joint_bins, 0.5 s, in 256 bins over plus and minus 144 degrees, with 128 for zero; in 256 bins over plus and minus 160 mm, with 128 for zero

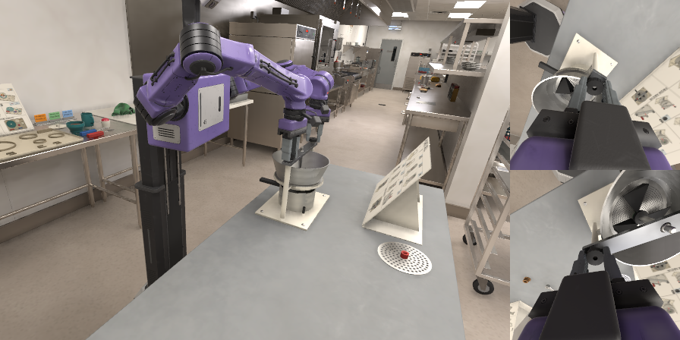R joints 131 26 56 106 99 83 58, 456 -81 244, 0 0 -100, 34 94 0, 31. L joints 113 44 73 103 73 104 -52, 492 167 244, 0 0 -100, 97 25 0, 31. Torso joints 791. Base. Camera 642 -986 567, -29 88 -38, 94 34 6

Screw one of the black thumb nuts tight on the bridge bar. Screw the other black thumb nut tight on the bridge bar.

130 127 125 128 132 126 185 70 130 127 125 128 130 126 71 72 128 128 128 128
